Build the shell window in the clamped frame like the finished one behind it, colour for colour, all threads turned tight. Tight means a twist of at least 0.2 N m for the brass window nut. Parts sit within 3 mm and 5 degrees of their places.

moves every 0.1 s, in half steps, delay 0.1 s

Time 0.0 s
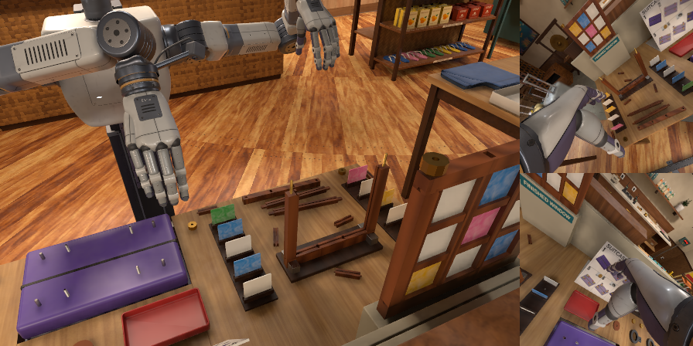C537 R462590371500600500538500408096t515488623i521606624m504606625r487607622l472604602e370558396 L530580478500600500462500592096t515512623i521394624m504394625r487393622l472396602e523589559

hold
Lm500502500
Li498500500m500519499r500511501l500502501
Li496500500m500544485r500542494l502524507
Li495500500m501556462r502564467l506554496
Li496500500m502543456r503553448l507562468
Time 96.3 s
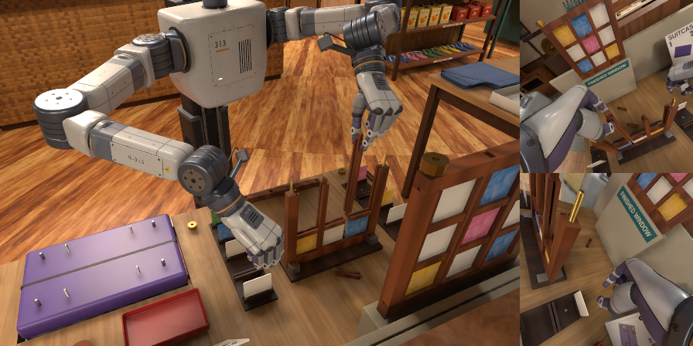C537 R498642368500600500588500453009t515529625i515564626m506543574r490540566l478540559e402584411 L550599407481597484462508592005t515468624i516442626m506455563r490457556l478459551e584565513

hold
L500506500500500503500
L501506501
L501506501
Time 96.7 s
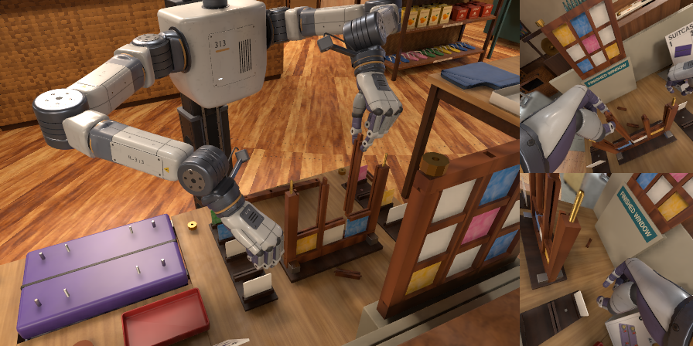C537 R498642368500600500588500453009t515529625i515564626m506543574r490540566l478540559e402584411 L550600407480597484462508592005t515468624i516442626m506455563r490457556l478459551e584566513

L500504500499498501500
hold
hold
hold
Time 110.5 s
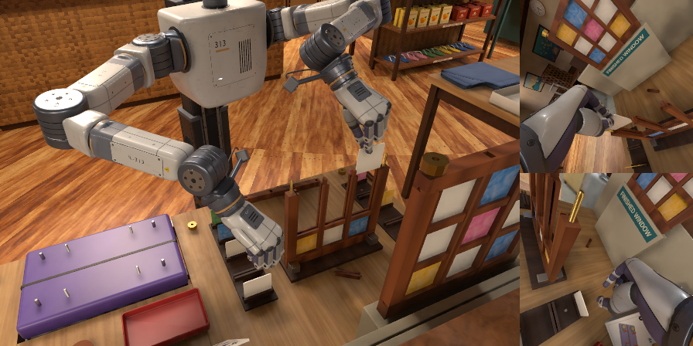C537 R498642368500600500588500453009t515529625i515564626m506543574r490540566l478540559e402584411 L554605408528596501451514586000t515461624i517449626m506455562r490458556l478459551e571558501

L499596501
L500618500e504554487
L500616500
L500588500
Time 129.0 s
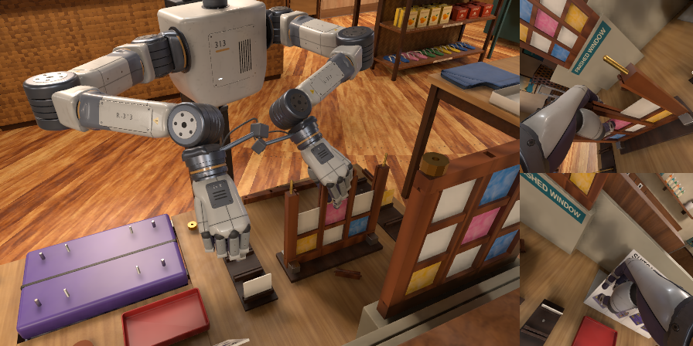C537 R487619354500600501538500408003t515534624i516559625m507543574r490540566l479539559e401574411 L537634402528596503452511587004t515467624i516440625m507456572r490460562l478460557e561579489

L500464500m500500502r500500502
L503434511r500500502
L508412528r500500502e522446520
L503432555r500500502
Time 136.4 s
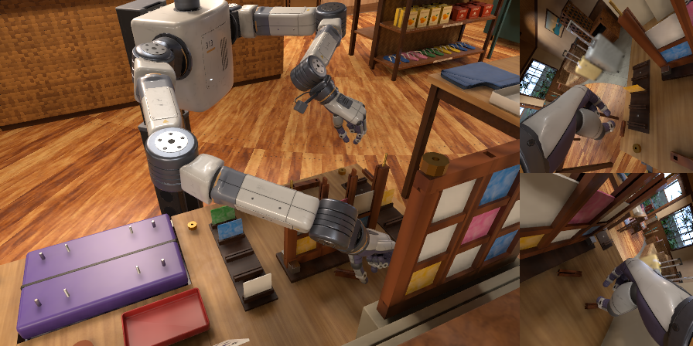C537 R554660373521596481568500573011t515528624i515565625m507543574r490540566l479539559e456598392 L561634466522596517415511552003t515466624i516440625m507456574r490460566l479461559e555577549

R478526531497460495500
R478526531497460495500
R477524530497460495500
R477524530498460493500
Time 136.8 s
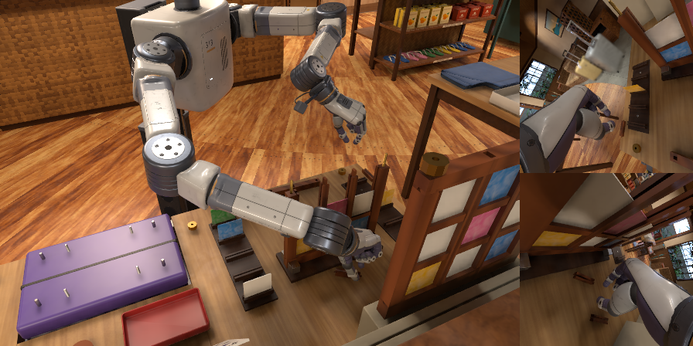C537 R550665380529594485546500589011t515528624i515565625m507543574r490540566l479539559e454602393 L561634466522596517415511552003t515466624i516440625m507456574r490460566l479461559e555577549

R479522527498464493500
R482520524500470494500
R490512515500480497500
hold
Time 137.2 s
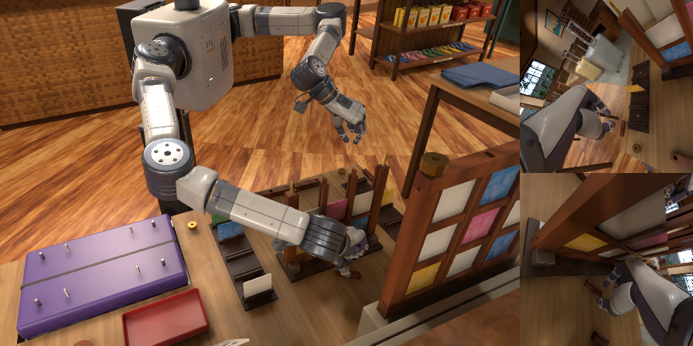C537 R546669385536593491524500597011t515528624i515565625m507543574r490540566l479539559e454604393 L561634466522596517415511552003t515466624i516440625m507456574r490460566l479461559e555577549

hold
hold
R502518501
R502534501498502499500
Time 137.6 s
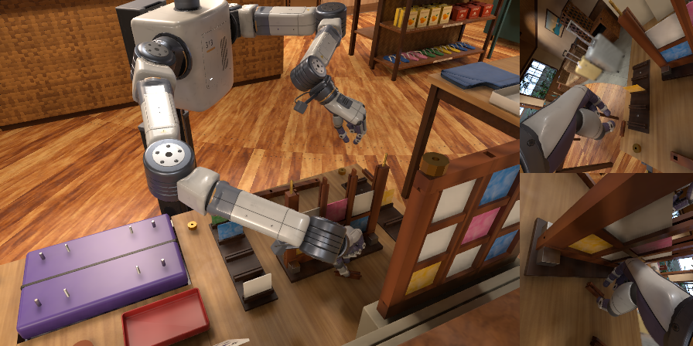C537 R546669385536593492522500597011t515528624i515565625m507543574r490540566l479539559e454605394 L561634466522596517415511552003t515466624i516440625m507456574r490460566l479461559e555577549

R502538501
R501526498t500505500i500496500e506504502
R498514499
R500506500i500496500
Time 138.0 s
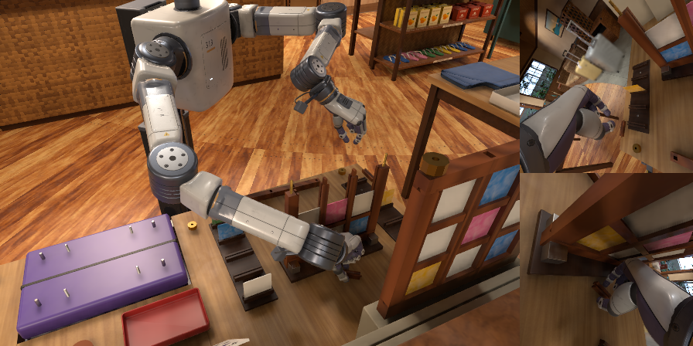C537 R546675385537593491523500597009t515530624i515564625m507543574r490540566l479539559e455606394 L561634466522596517415511552003t515466624i516440625m507456574r490460566l479461559e555577549

Rt500504500i500495500
Rt500504500
Rt500504500i501495500
Rt500503499i500496499
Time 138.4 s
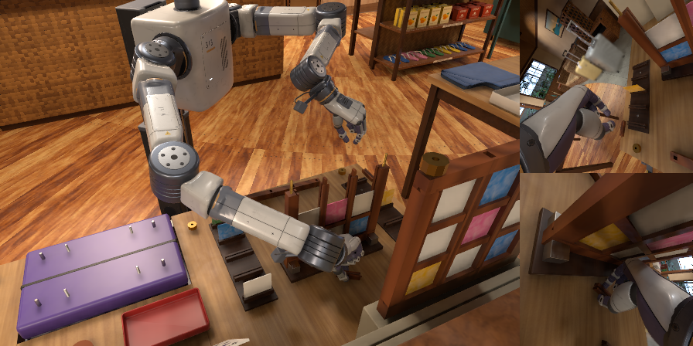C537 R546676385537593491523500597003t515534625i516560626m507543574r490540566l479539559e455607394 L561634466522596517415511552003t515466624i516440625m507456574r490460566l479461559e555577549

Rt501508497i502491497m500500498r500501498l500500498
R501482498500496500500t501513495i502486494m500500497r500500497
R504446498498488499500t501509497i502491497m500500497l501500497
R511408499498480496500t501505498i501496498m500500497r500500497
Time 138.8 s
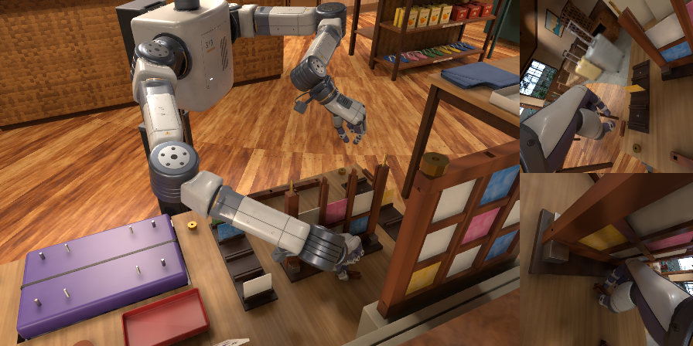C537 R546672385537592492520500598002t515534624i516558625m507544571r490540564l479539557e455605394 L561634466522596517415511552003t515466624i516440625m507456574r490460566l479461559e555577549

R517388499500476494500m500500497r500500497l501501498
R518380500500472494500m500500497l500500498
R517380499500472494500t500505499m500500497r500500497l500500498e531450500
R511380502500470494500t500506499i500494499m500500497l500501498e530448502
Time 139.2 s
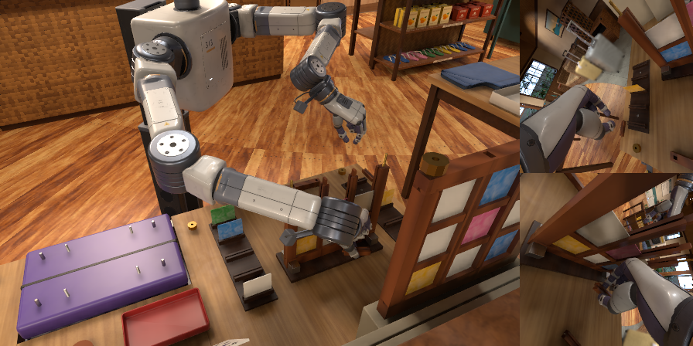C537 R550649385542591498503501600002t515534624i516559625m507544568r490540561l479539555e459597393 L561634466522596517415511552003t515466624i516440625m507456574r490460566l479461559e555577549

R505380507501472493500t500505499i500495499m500500497r500501498e527448499
R491382516502470494500m500501498l500501499
R477386527502472494500r500501499
R462394538502470494500t501506498i501494498r499501499
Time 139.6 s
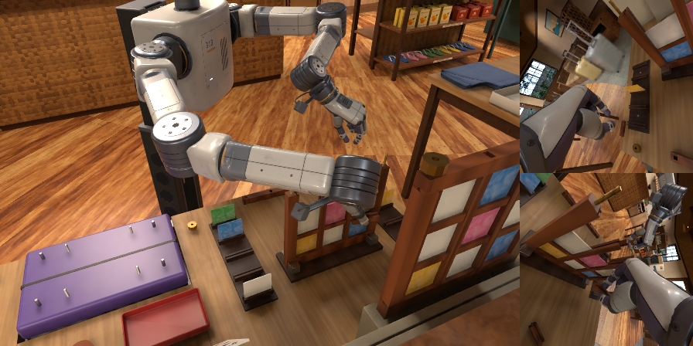C537 R549626389545589508483500599003t515534624i516559625m507545565r490541559l479541553e462588393 L561634466522596517415511552003t515466624i516440625m507456574r490460566l479461559e555577549

R450402546502472494500t501507498i501492497m500500499l500501499
R451424548501474496500t501509497i502491497r500501498e461478487
R462454544501482496500t501510497i502490497m500500498r500501498l500501498e465484489
R476486537501486498500t501512496i502489496
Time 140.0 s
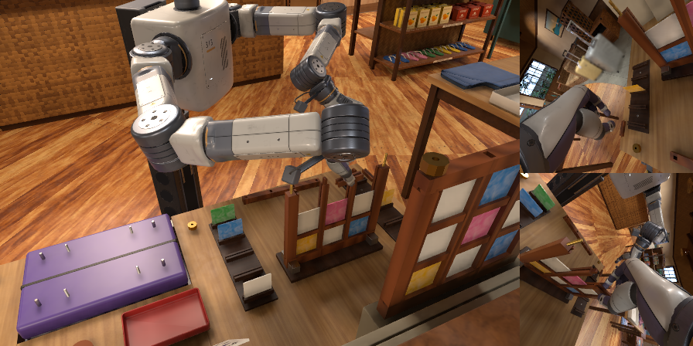C537 R540611398547587516467501594002t515534624i516559625m507545564r490542557l478542552e454583390 L561634466522596517415511552003t515466624i516440625m507456574r490460566l479461559e555577549

R487506531501490498500t501507498i501493498r500501499
R495510522t500505499i500495499
Rm500500501r500500501l501499501
hold
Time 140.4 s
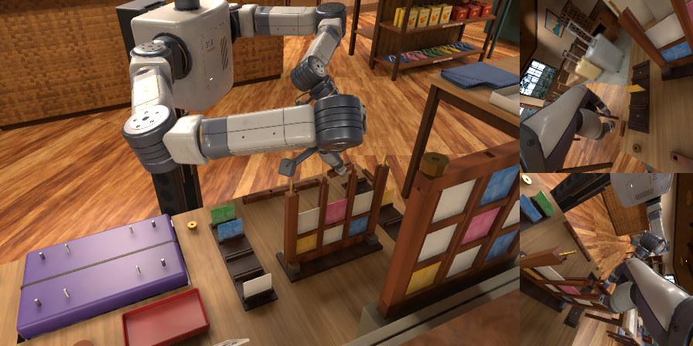C537 R538612402547587518462501593003t515534624i516559626m507545563r490543556l478542551e452584390 L561634466522596517415511552003t515466624i516440625m507456574r490460566l479461559e555577549

Rt501505499i501494498
hold
R500500500502500501500
R501502498507500501500
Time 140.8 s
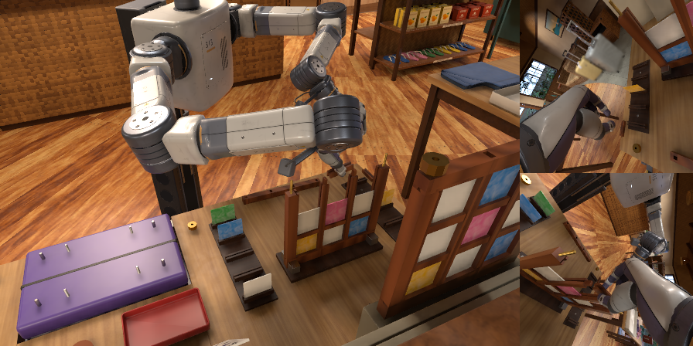C537 R538612402546587519463500593003t515534624i516559625m507545564r490542557l479541552e452584390 L561634466522596517415511552003t515466624i516440625m507456574r490460566l479461559e555577549

R503502500510500501500
R503510500509500502500
R501516498
R500520500
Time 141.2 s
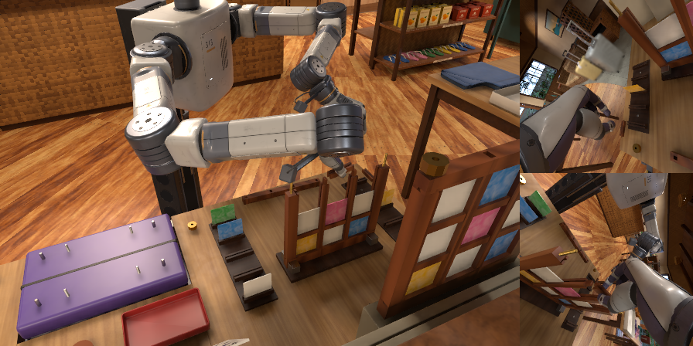C537 R538613402545586523463495593003t516534624i516559625m507545564r490542557l479541552e453586390 L561634466522596517415511552003t515466624i516440625m507456574r490460566l479461559e555577549

R500518500
R499514502
R498510499
R498508499
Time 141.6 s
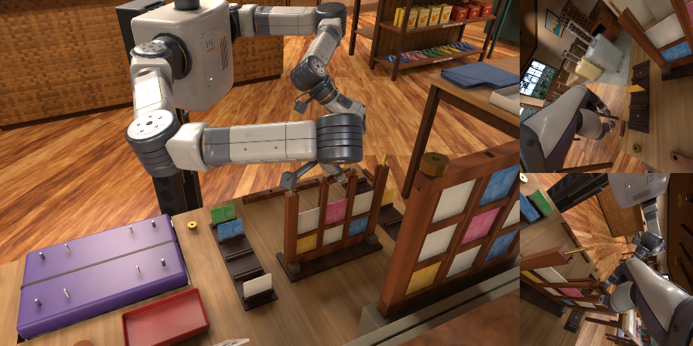C537 R538616402545586523463495593003t516534624i516559625m507545564r490542557l479541552e453587390 L561634466522596517415511552003t515466624i516440625m507456574r490460566l479461559e555577549

R497506497
R497504500
hold
hold
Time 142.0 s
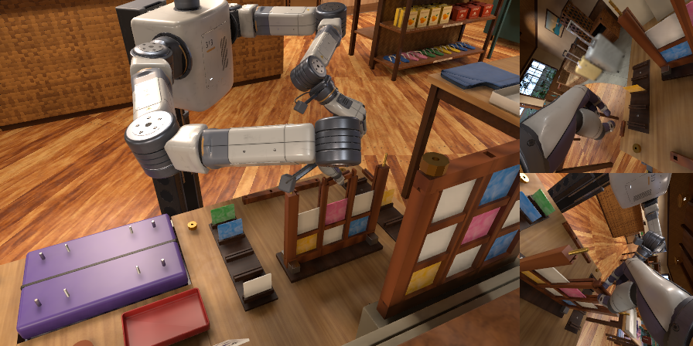C537 R538617402545586523463495593003t516534624i516559625m507545564r490542557l479541552e452587390 L561634466522596517415511552003t515466624i516440625m507456574r490460566l479461559e555577549

hold
R502504501495502503500
R502508501491504508500
R505512504488504514500
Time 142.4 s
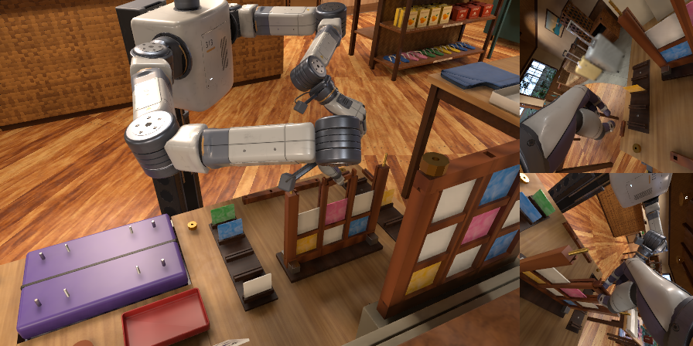C537 R538618402544588520464497593003t516534624i516559625m507545564r490542557l479541552e453587390 L561634466522596517415511552003t515466624i516440625m507456574r490460566l479461559e555577549

R505522504489502519500
R505554504493500515500
R503584500e505524504
R501580498e496524502
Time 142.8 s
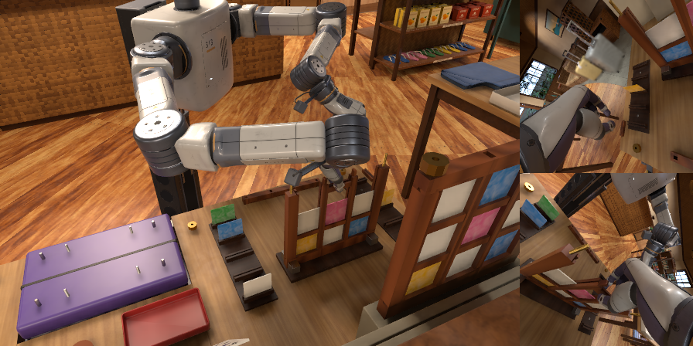C537 R538627403536592515465499594003t516534624i516559625m507545564r490542557l479541552e456589391 L561634466522596517415511552003t515466624i516440625m507456574r490460566l479461559e555577549

R500550497e497512500
R500520500t501507498m500500501l500500501
Rt501506498i501495498
hold
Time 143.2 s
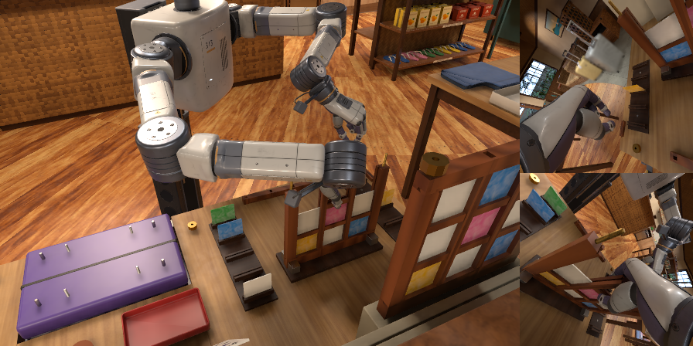C537 R538634402536592515465499594003t516534624i516559625m507545565r490542557l478541552e456591391 L561634466522596517415511552003t515466624i516440625m507456574r490460566l479461559e555577549

hold
hold
hold
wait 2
Rt500503499i500496499
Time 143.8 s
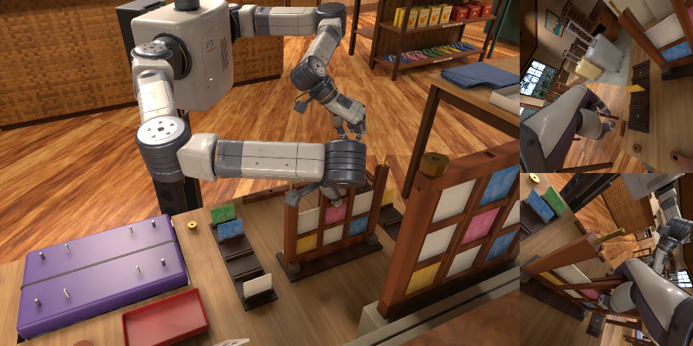C537 R538634402536592515465499594003t516534624i516560625m507545565r490542558l478541553e456591391 L561634466522596517415511552003t515466624i516440625m507456574r490460566l479461559e555577549

Rt500501500i500499500
Rt500499500i500501500
Rt500497500i500503500
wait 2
R500494500t500495500i500505500m500499503r500499502l500499502 L495500506
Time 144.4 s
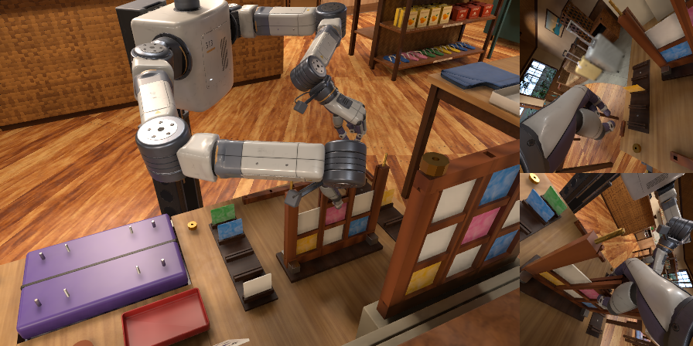C537 R538634402536592515465499594007t515531624i516562625m507545565r490542558l478541553e456591391 L561634466522596517415511552003t515466624i516440625m507456574r490460566l479461559e555577549

R500476500m500499505r500497504l500499504 L474500533
R501452498500504500500t500496500i499504500m499501504r500497504 L452500562
R510432488501518498500m499500505r500499505l500500503 L440500580e512492544
R521428473501532496500i499501500m500499504 L441500578
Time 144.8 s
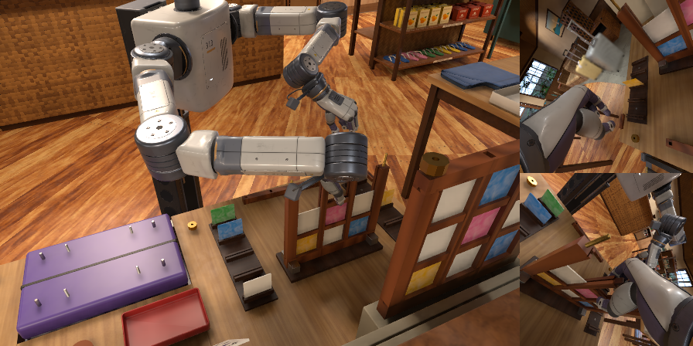C537 R539626402537592514468499595014t515527624i515567625m506545570r490539562l478540557e455588391 L553634475523596516415511552003t515466624i516440625m507456574r490460566l479461559e556577555

R532456451501538496500m500499504r500501504l500500502 L461500548
R539494436501540496500r500500502 L484500518
R542532433501540496500
R538556437498540496500r500500501l501500501 L501502498
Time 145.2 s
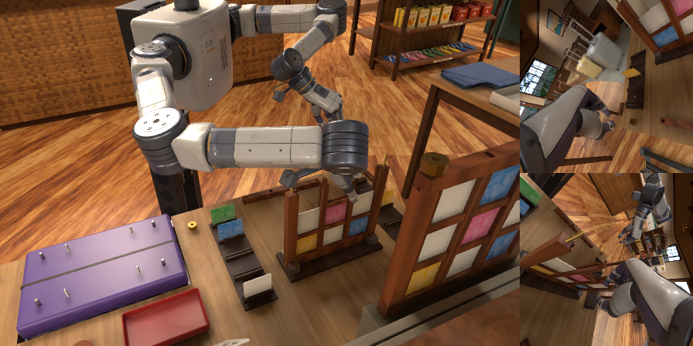C537 R546623391542591504494498600014t515527624i515568625m506543574r490540566l478540558e456587391 L548634481523596516415511552003t515466624i516440625m507456574r490460566l479461559e557576558

R532568444498540496500m500500501l501499501e496518502
R527570447497540495500
R521574447497540495500
R519578447497540495500
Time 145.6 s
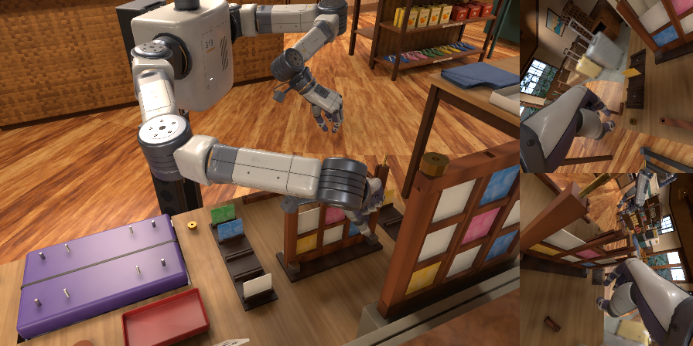C537 R552636380543590492521499598014t515527624i515568625m506543574r490540566l479539559e456591391 L548634482523596517415511552003t515466624i516440625m507456574r490460566l479461559e557576558

R517582449497542495500
R518582455497542495500
R519582459498540496500
R523582461498540496500e509526508
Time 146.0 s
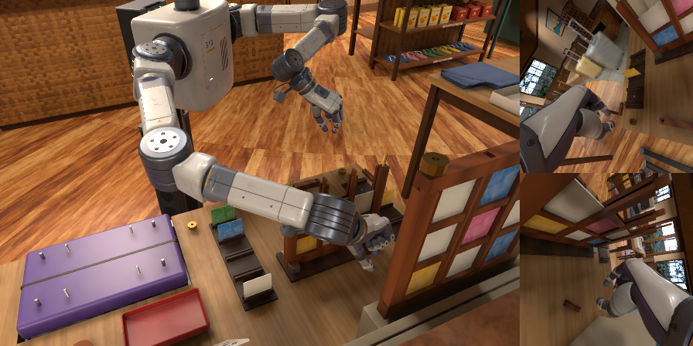C537 R555652370542588479547499588014t515527624i515568625m506543574r490540566l479539559e455598392 L548634481522596517415511552003t515466624i516440625m507456574r490460566l479461559e557576558

R527582462495540496500e514528512
R526580464495538496500e518530513
R522562474497530497500
R514542483497520497500
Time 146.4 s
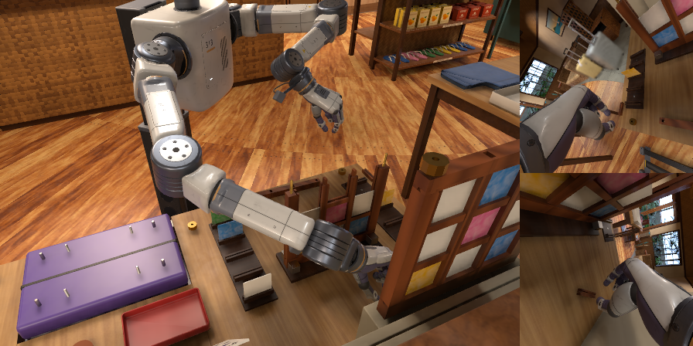C537 R560667362537587467567500574014t515527624i515568625m506543574r490540566l479539559e459604395 L548634481522596517415511552003t515466624i516440625m507456574r490460566l479461559e557576558

R509520492498510499500
R503508497498504499500
hold
hold
